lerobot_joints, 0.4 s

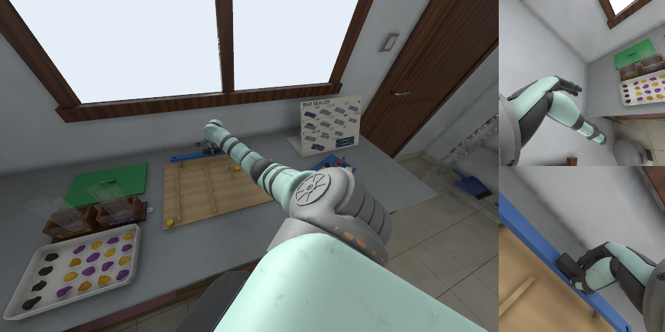R joints 39 34 1 57 34 -73 49, 608 -475 884, 0 0 -100, 84 -54 0, 18, tips 13 25 104, 20 56 106, 5 55 105. L joints 13 130 20 107 143 -83 56, 389 328 1344, 0 0 -100, -100 0 0, 81, tips 13 10 103, 18 -89 104, 3 -90 105. Torso joints 319. Base. Head -52 44. Camera 74 -65 1450, 40 -57 -72, -79 -62 5
{"right_j1.pos": 38.8, "right_j2.pos": 33.6, "right_j3.pos": 1.0, "right_j4.pos": 56.5, "right_j5.pos": 33.5, "right_j6.pos": -73.4, "right_j7.pos": 49.1, "right_grip.pos": 22, "right_thumb_x.pos": 13.0, "right_thumb_y.pos": 25.2, "right_thumb_z.pos": 104.1, "right_index_x.pos": 19.8, "right_index_y.pos": 55.7, "right_index_z.pos": 105.6, "right_middle_x.pos": 5.0, "right_middle_y.pos": 55.5, "right_middle_z.pos": 105.2, "left_j1.pos": 13.2, "left_j2.pos": 129.9, "left_j3.pos": 20.2, "left_j4.pos": 107.2, "left_j5.pos": 143.1, "left_j6.pos": -82.9, "left_j7.pos": 55.8, "left_grip.pos": 100, "left_thumb_x.pos": 12.7, "left_thumb_y.pos": 10.4, "left_thumb_z.pos": 103.3, "left_index_x.pos": 17.8, "left_index_y.pos": -89.1, "left_index_z.pos": 104.2, "left_middle_x.pos": 3.4, "left_middle_y.pos": -89.6, "left_middle_z.pos": 105.2, "t1.pos": 318.7, "forward.pos": 0.0, "left.pos": 0.0, "turn_left.pos": 0.0, "pan.pos": -51.9, "tilt.pos": 44.0}

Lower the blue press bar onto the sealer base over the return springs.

{"right_j1.pos": 20.8, "right_j2.pos": 40.3, "right_j3.pos": 8.8, "right_j4.pos": 81.8, "right_j5.pos": 47.4, "right_j6.pos": -84.6, "right_j7.pos": 47.7, "right_grip.pos": 4, "right_thumb_x.pos": 13.9, "right_thumb_y.pos": 35.1, "right_thumb_z.pos": 101.2, "right_index_x.pos": 19.2, "right_index_y.pos": 50.2, "right_index_z.pos": 104.2, "right_middle_x.pos": 5.1, "right_middle_y.pos": 50.3, "right_middle_z.pos": 103.5, "left_j1.pos": 13.1, "left_j2.pos": 129.9, "left_j3.pos": 20.2, "left_j4.pos": 107.0, "left_j5.pos": 143.1, "left_j6.pos": -82.9, "left_j7.pos": 55.6, "left_grip.pos": 100, "left_thumb_x.pos": 12.7, "left_thumb_y.pos": 10.4, "left_thumb_z.pos": 103.3, "left_index_x.pos": 17.8, "left_index_y.pos": -89.1, "left_index_z.pos": 104.2, "left_middle_x.pos": 3.4, "left_middle_y.pos": -89.6, "left_middle_z.pos": 105.2, "t1.pos": 318.2, "forward.pos": 0.0, "left.pos": 0.1, "turn_left.pos": 0.0, "pan.pos": -51.9, "tilt.pos": 44.0}
